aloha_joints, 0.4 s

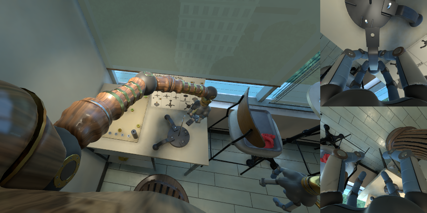R joints 107 89 -128 135 60 -65 -55, 304 -501 1133, 0 0 -100, 0 100 0, 80, tips 0 -50 179, 50 0 179, 0 50 179, -50 0 179. L joints 3 64 -103 60 74 -72 -14, 663 -82 985, -6 8 -99, -21 97 9, 33, tips 0 27 177, 26 -5 177, 4 -26 177, -25 3 176. Torso joints 671. Base. Camera 105 17 1902, 52 17 -84, 31 -95 0
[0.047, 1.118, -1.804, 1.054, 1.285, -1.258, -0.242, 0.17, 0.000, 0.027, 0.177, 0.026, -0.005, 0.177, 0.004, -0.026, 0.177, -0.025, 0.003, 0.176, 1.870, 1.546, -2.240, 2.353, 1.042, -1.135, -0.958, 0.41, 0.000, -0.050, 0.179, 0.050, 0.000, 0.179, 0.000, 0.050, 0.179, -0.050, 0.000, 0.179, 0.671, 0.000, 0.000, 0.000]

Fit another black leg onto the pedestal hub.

[-0.025, 1.090, -1.815, 1.037, 1.278, -1.214, -0.438, 0.09, 0.002, 0.008, 0.167, 0.002, 0.015, 0.162, -0.015, -0.002, 0.162, -0.001, -0.016, 0.160, 1.868, 1.544, -2.241, 2.357, 1.037, -1.138, -0.952, 0.41, 0.000, -0.050, 0.179, 0.050, 0.000, 0.179, 0.000, 0.050, 0.179, -0.050, 0.000, 0.179, 0.671, 0.000, 0.000, 0.000]
